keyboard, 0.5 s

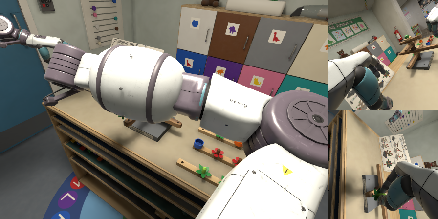R -134 362 484, 49 86 11, -23 0 97, 0, tips 22 43 153, 25 70 155, 9 56 79. L -439 329 761, 39 91 14, -86 42 -30, 74, tips 22 -11 153, 34 -105 155, 9 -105 155. Base. Camera 572, 4 59 80, 100 -7 0

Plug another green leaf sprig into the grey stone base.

R> a5 f42 w92
